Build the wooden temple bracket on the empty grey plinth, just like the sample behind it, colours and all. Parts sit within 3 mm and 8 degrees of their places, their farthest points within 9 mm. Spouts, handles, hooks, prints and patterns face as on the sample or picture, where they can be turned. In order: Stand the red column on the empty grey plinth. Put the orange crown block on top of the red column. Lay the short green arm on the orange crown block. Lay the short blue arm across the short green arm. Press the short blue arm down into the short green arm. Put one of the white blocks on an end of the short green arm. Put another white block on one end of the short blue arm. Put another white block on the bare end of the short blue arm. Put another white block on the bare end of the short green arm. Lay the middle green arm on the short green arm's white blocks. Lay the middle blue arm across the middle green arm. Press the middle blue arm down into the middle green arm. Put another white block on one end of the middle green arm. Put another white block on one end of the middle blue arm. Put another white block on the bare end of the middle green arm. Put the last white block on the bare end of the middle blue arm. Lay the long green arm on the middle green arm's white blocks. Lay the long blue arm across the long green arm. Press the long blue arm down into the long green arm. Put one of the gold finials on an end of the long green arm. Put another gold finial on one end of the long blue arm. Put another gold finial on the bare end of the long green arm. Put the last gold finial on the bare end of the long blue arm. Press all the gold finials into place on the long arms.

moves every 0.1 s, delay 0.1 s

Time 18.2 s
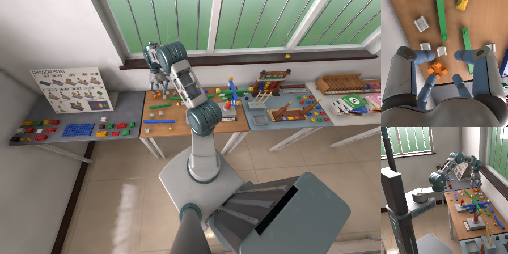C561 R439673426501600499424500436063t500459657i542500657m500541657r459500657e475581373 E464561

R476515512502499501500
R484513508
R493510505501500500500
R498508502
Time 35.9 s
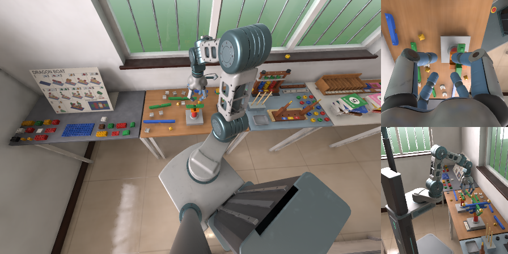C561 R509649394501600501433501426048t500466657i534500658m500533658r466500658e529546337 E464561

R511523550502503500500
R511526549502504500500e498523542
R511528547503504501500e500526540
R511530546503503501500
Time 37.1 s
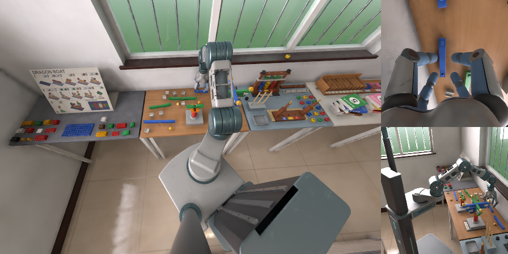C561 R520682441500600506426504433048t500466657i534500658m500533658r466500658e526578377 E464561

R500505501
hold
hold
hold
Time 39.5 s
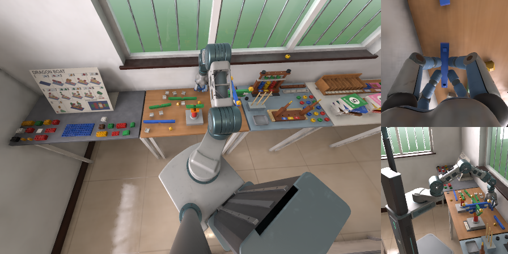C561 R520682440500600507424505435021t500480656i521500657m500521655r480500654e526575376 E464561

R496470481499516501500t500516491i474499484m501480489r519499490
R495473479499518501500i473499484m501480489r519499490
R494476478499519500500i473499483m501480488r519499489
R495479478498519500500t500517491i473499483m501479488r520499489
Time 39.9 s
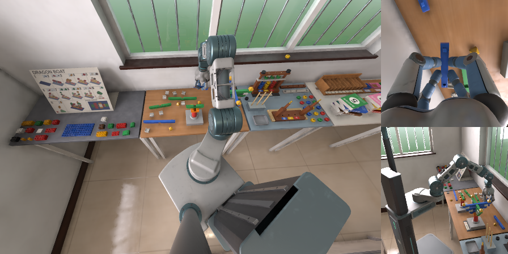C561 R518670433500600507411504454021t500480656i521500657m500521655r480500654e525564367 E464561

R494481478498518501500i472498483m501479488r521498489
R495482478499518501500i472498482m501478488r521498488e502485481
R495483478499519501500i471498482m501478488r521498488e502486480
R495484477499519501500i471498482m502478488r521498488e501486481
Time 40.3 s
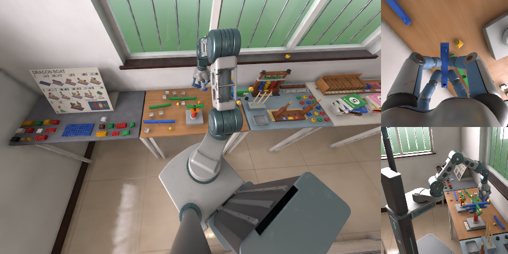C561 R516662423501600506402502480021t500480656i521500657m500521655r480500654e525557359 E464561

R494485478499519501500i471498482m502478488r521498488e500486481
R495485478499519500500i472498482m502478488r521498488e500487481
R495486477499519500500i472497482m502478488r521497488
R494487476499518501500i471497482m502478488r521497488
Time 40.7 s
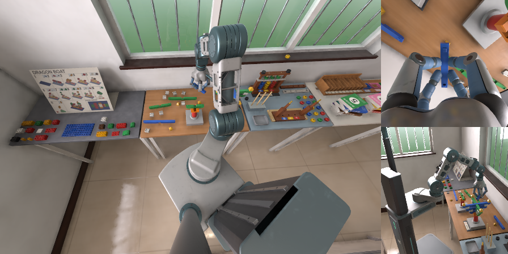C561 R513656414502600505400502508021t500480656i520500657m500521655r480500654e526551350 E464561

R494487475498518501500i471497482m502478488r521497488
R494487475498518501500i471497482m502478488r521497488
R493488475499519501500i472497482m502479488r521497488
R493488473499519501500i472497482m502479488r521497488
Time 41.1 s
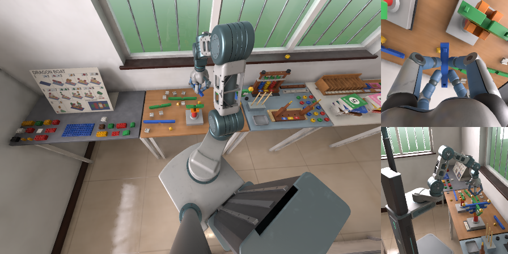C561 R511650403502600503406501535021t500480656i520500657m500521655r480500654e526547341 E464561

R493489471499518501500i471497481m503479488r521497488
R493490468499518501500i471497481m503479488r521496488
R492491465499517500500i471496481m503479488r521496488
R492495465499513500500i471496481m503479488r521496488
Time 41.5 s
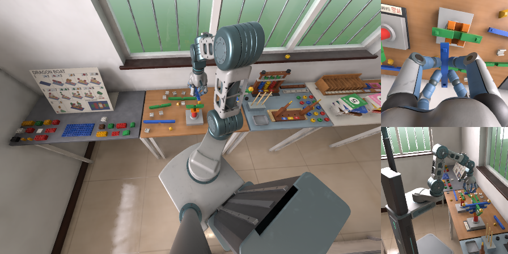C561 R508646390501600502419500559021t500480656i520500657m500521655r480500654e528543329 E464561

R492501467499508500500i471496481m503479488r521496488
R494508477i471496481m503479488r521496488
R497511488i471496481m503479488r521496488
R499511495i471496481m503479488r521496488
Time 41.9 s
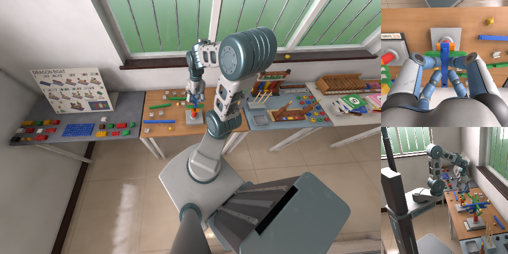C561 R505647379502600502425500567021t500480656i520500657m500521655r480500654e529543323 E464561

R500508498t501517491i471496481m503479488r521496488
R500504500t501517491i471496481m503479488r521496488
Rt501517491i471496481m503480489r521496489
Rt501517491i471496481m503480489r520496489
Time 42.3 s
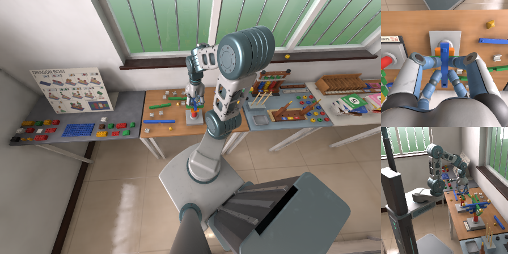C561 R505650378502600501425500566021t500480656i520500657m500521655r480500654e529543324 E464561

Rt501517491i471496481m503480489r520495489
R500501500t501517491i471496481m503480489r520495489
R501504499t501517491i471495481m503480489r520495489
R502507498499500499500t501517491i471495481m503480489r520495489
R501506498t501517491i471495481m504480489r520495489
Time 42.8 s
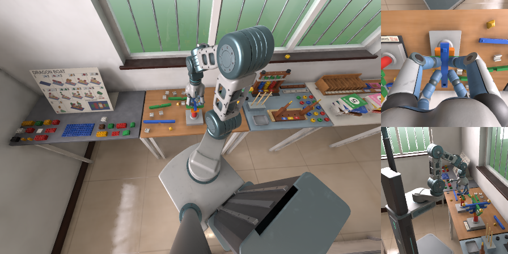C561 R505651378502600501425500566021t500480656i520500657m500521655r480500654e529543324 E464561

R500504499t501517491i471495481m504480489r520495489
R500504500t501517491i471495480m504480489r520495488
R500505500i471495481m504481490r520495489
R500506500i470495481m504481490r520495489
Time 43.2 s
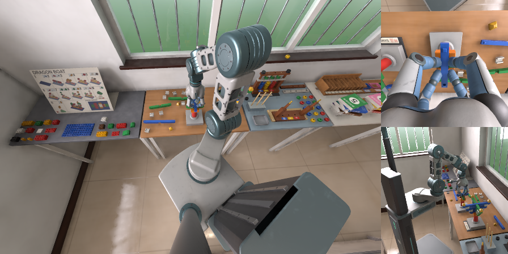C561 R505653377502600500425502566021t500480656i520500656m500521655r480500654e527543326 E464561

R500507500t501517491i470495480m504480489r520495489
R500507500t501517491i470495480m504480489r520495489
R500507500t501517491i470495480m504480489r520494489
R500505500t501517491i470495480m504480489r520494489
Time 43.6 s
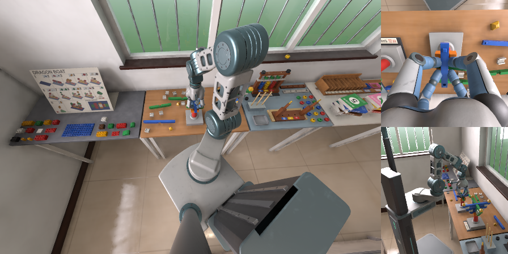C561 R505656377502600500425502566021t500480656i520500656m500521655r480500654e527543328 E464561

Rt501517491i470495480m504481489r520494488
R500501500t501517491i470495480m504481490r520494489
Rt501517491i470494480m504481490r520494489
Rt501513493i476497486m503485492r515497492
R501500500t500505498i492498496m501495498r505498498
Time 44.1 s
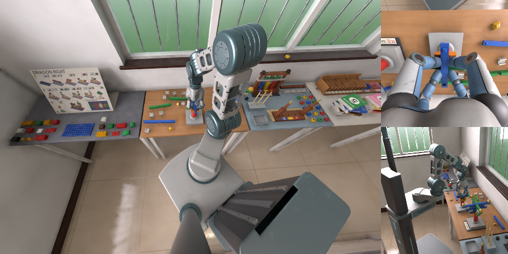C561 R505657377502600500425502566021t500480656i520500656m500521655r480500654e526543328 E464561

R501499500t500499500i501500500m500501500r499500500
R500499500t500497500i503500500m500503500r497500500
R500498500t500495500i504500500m500505500r495500500
R500493500500500501500t500492500i507500500m500508501r491500501
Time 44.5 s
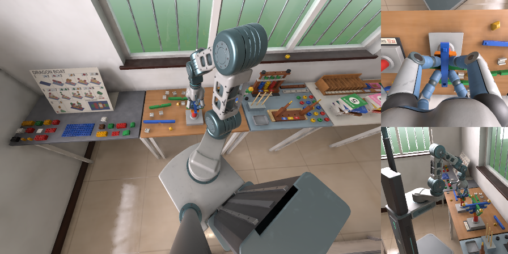C561 R505656377502600500425502566029t500477656i524500657m500524655r476500655e527543328 E464561

R500488501t500491501i508500500m500509502r490500502
R500487501500499501500t500495501i505500501m500504502r495500502
R499489501500503501500r499500502
R500493501500522501500r501500501
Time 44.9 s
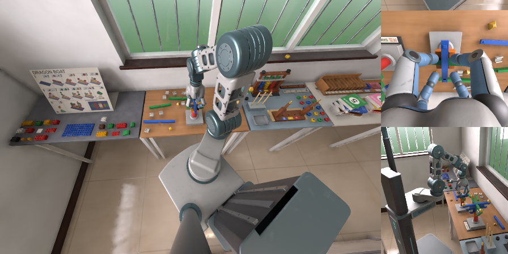C561 R505651378501600500426500567043t500469657i531500657m500531657r469500657e528543325 E464561

R500497500500542501500
R499500500500552501500e498500499
R500500500500550500500
R501500500500532500500
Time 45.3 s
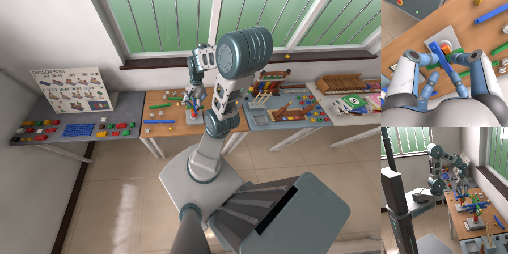C561 R505651378500600500483500599042t500469657i531500658m500531658r469500657e527543324 E464561

R500500500500512500500
hold
hold
R499503499500500500500
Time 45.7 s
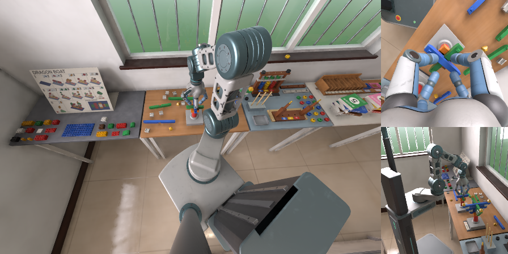C561 R505651378500600500494500600042t500469657i531500658m500531658r469500657e527543324 E464561

R499506499
R499508499
R500510500
R500511500
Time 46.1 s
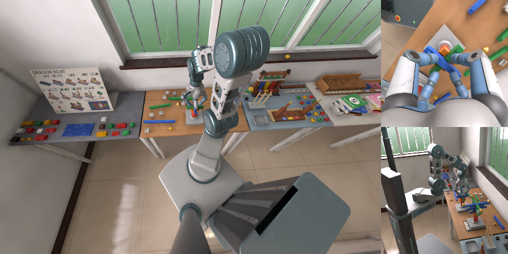C561 R505654377500600500494500600042t500469657i531500658m500531657r469500657e526543326 E464561

R500512500
R500513500e500502511
R500512500499500500500e502502511
R501513500
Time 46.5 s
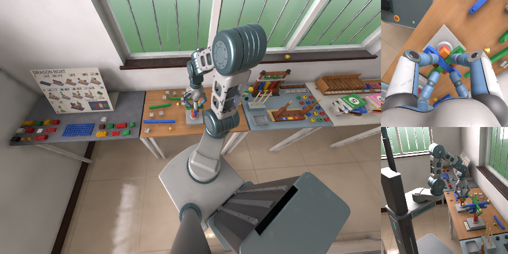C561 R504656378500600500494500600041t500470657i530500657m500530657r470500657e526543329 E464561

R501512500
R501507499t500501500i497500499m500497499r502500499
R501502499t500504499i493500498m500492498r507500498e505501499
R501500499i492500498
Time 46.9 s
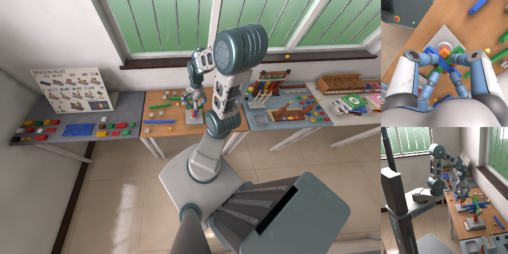C561 R505656377500600499494501600038t500471657i528500656m500528656r472500656e528543328 E464561

R501500500i494500498m500494498
Rt500497501i505500502m500506502r495500502
hold
Rt500498501i504500502m500504502r496500502
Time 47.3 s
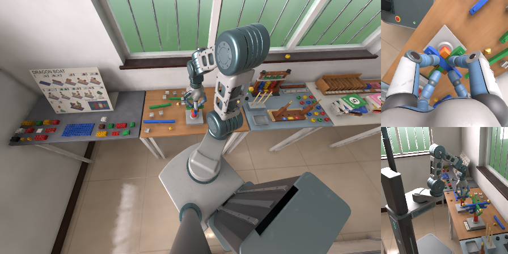C561 R505656377500600499494501600037t500471657i527500656m500527656r472500656e528543328 E464561

R500499500t500499501
R499497500t500503499i495500498m500495498r505500498
R499489500t500506498i491500497m500491497r509500497
R497482500t500500501i502500501m500502501r499500501
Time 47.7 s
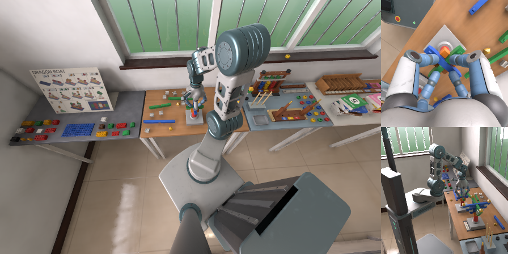C561 R505654377500600499494501600032t500473656i524500656m500524656r475500656e528543326 E464561

R488482502t500498501r496500502
R476486505500499500500i506500502m500506502
R462495507500497500500
R452503508500495500500
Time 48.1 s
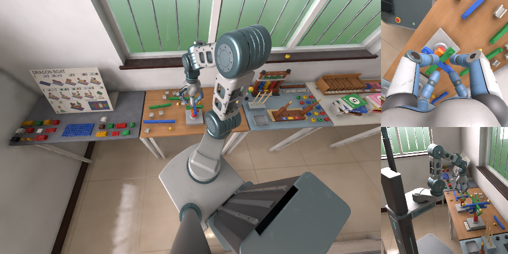C561 R498648379500600500493500600038t500471657i528500657m500528657r472500657e527543325 E464561

R447510509500494500500
R447515509500494501500
R449519508500494501500
R451522508501494500500
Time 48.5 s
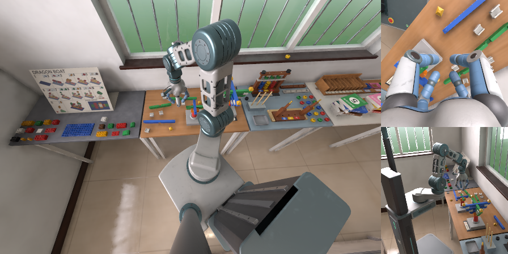C561 R473654383500600499484501599039t500471657i529500657m500529657r471500658e510546338 E464561

R452525508501494500500
R453528508501494501500
R457532508500494501500
R461536507500494501500
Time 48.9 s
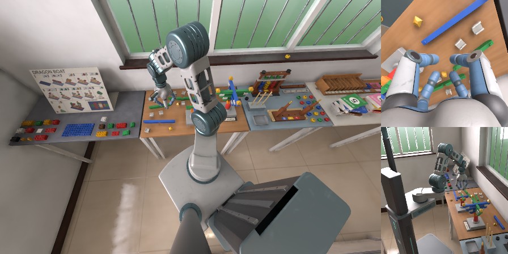C561 R454666386501600499475501597039t500471657i529500657m500529657r471500658e491552348 E464561

R469537505501496501500
R478534504501498501500
R488527503
R496521502
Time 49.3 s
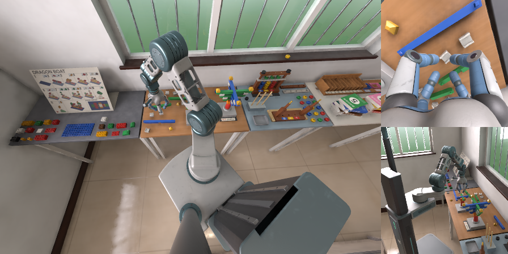C561 R444680388500600499471501596039t500471657i529500657m500529657r471500658e479561355 E464561

R500514501
R501509500
R500504500
hold
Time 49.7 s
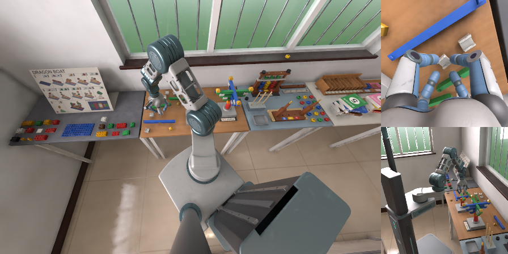C561 R443684388500600500471500596039t500471657i529500657m500529657r471500658e477563357 E464561

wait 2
R500500500
R500503500
R500509499500500499500
R501513499
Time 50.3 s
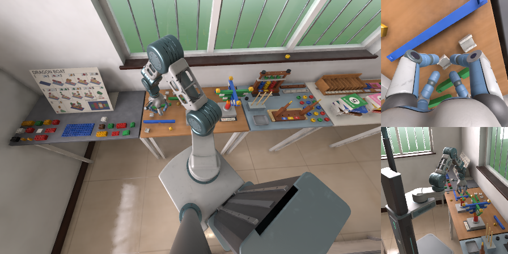C561 R443686388500600500471500596039t500471657i529500657m500529657r471500658e476564357 E464561

R500514500
R500512500
R500509500
R500505500
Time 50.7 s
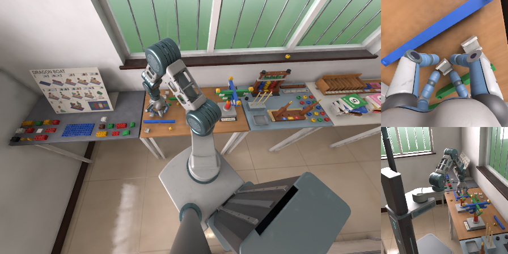C561 R444691388501600500471500596038t500471657i529500657m500529657r471500658e474567359 E464561

hold
R500502500
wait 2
Rt500504500i496500500m500495500r505500500
hold
Rt500504500i496500500r505500500
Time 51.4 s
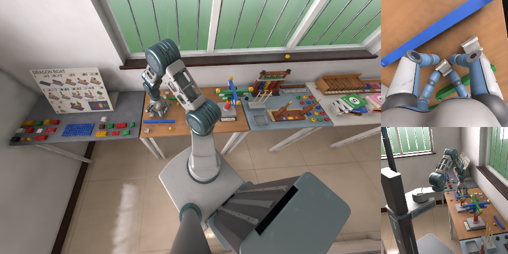C561 R443691388500600500471500596033t500474657i527500657m500526657r474500658e474567359 E464561

Rt500504500i496500500m500496500r505500500
Rt500502500i497500499m500497499r504500499
Rt500505498i492500497m500492497r509500497
Rt500508497i488500495m500487495r513500495
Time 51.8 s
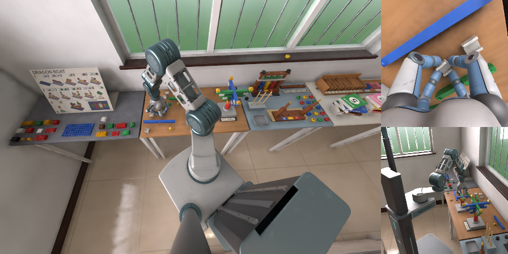C561 R444691388501600500471500596026t500477657i523500657m500522657r478500657e474567359 E464561

Rr511500495
R500496499m500490496e507499497
R501485499e510492494
R506472499500501500500
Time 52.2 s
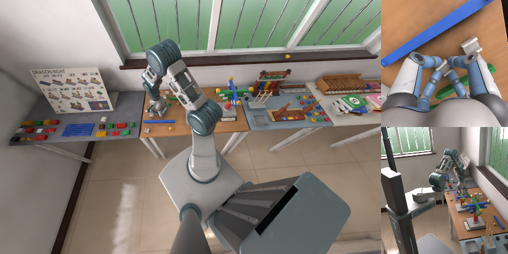C561 R444689387501600500471500596023t500479657i522500656m500521657r479500657e476566358 E464561

R512461497500502500500t500505498r509500496
R521457495500504500500
R530458494500506500500i491500497m500491496
R536461493500506500500r508500496
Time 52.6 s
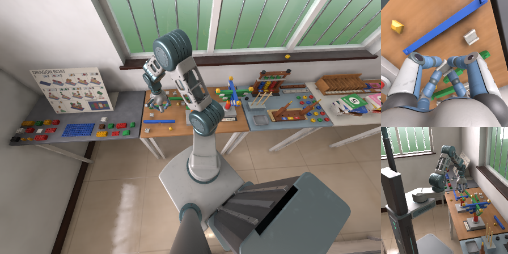C561 R450674386500600501475499597023t500478657i522500656m500521657r479500657e484558353 E464561

R539464492500506500500
R542468491499507500500
R544471490499507499500i492500496m500492496r508500497
R545474490499506499500
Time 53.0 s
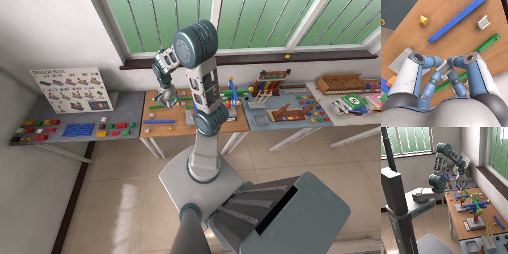C561 R469658382500600501486499599023t500478657i522500657m500521657r479500656e506546340 E464561

R546476490500506500500t500504498r507500497
R544481491500505500500
R540487491499503499500
R531495493t500505498i491500496m500491496r509500496
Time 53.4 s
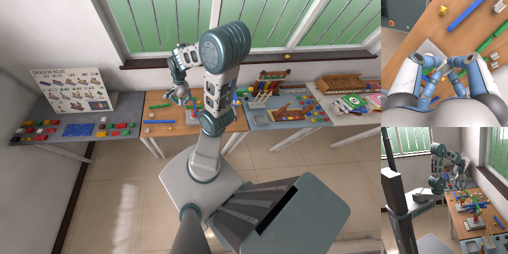C561 R487650378500600501493499600024t500478657i522500657m500521656r479500657e521543328 E464561

R520503496t500506498i490500496m500490496
R511507498t500506497r510500495
R504508500
R501506500r509500496
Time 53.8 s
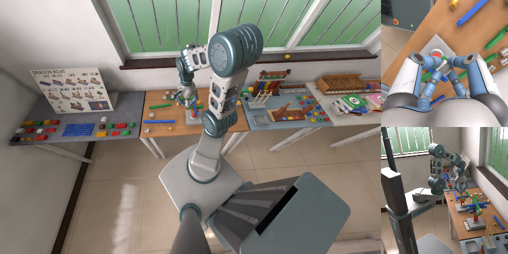C561 R493652377500600500493500600023t500479656i522500657m500521657r479500656e523543327 E464561

Ri490500495
hold
hold
R500504501501501501500
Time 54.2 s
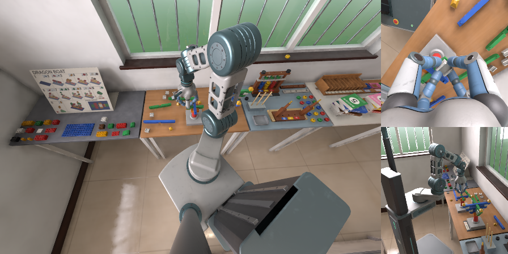C561 R493652377500600500493500600023t500479656i522500656m500521657r479500657e523543328 E464561

R501508501503501502500
R502507500
R502504499
R500502500
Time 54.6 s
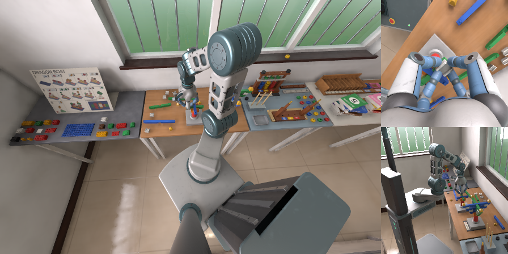C561 R494655377499600503494497600023t500479656i522500656m500521657r479500657e523543328 E464561

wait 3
Rt500503499i495500498m500495498r505500498
R500499500t500501500i501500500m500501500r501500500
R500498500t500498500i502500500m500502500r498500500
R500496500t500496500i504500500m500504500r496500500
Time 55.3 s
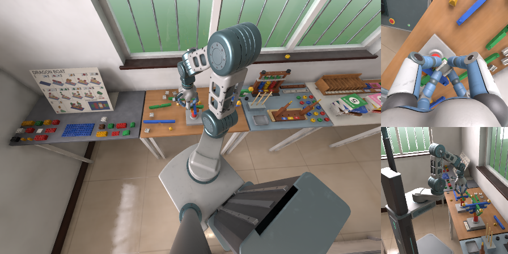C561 R494655377499600503494497600025t500478657i523500657m500522657r478500657e523543328 E464561

R499488500t500493500i506500500m500507500r493500500
R497481499r493500500
R490478496t500496501i504500501
R481481492
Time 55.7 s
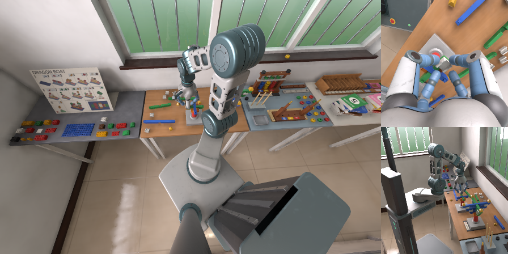C561 R493649377498600503494497600038t500471657i528500657m500528657r472500657e525543324 E464561

R467491488499501500500e494500501
R457500485
R452509483499502499500
R450514482
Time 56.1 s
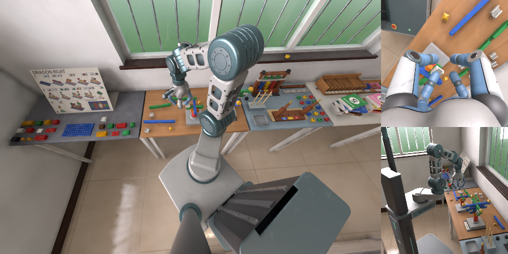C561 R478646371499600502495498600040t500470657i530500657m500530657r470500657e519543326 E464561

R451519482499501500500
R453522482499502501500
R454524483
R454525483500502500500
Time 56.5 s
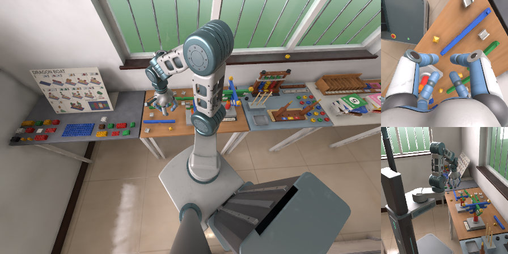C561 R458655364500600501498499600040t500470657i530500658m500530657r470500657e502544332 E464561

R455527484
R456529484499501500500
R457530484499501501500
R460532485500501501500
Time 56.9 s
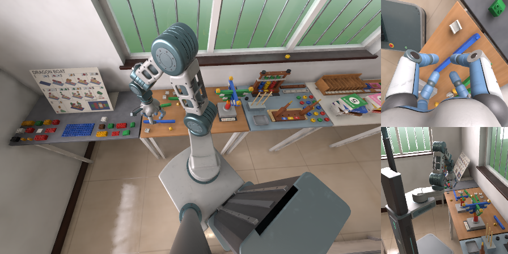C561 R439666357501600500500500600040t500470657i530500658m500530657r470500657e480549336 E464561

R466531487500501501500
R473529491
R484524495
R492518498
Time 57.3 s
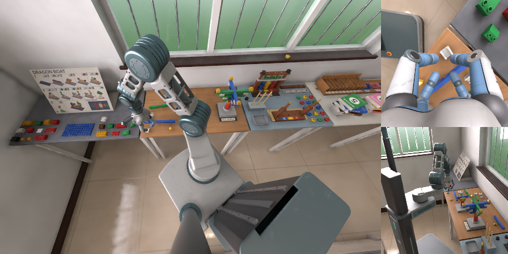C561 R425679352500600500501500600040t500470657i530500658m500530657r470500657e464556337 E464561

R497512499
R500508500
R501504500500500500500
R500501500
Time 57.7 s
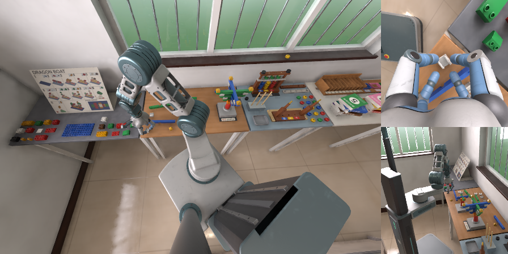C561 R424684352500600500501500600040t500470657i530500658m500530657r470500657e461559338 E464561

hold
R500500500
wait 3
R501500500
hold
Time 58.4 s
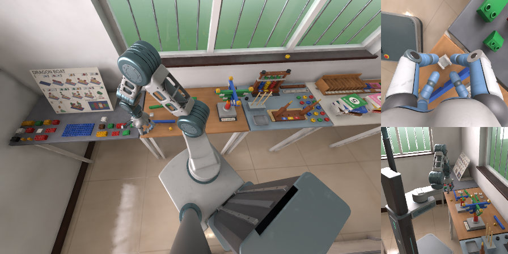C561 R424684352500600500501500600040t500470657i530500658m500530657r470500657e461559338 E464561

hold
hold
R500506500e499506502
R500512500
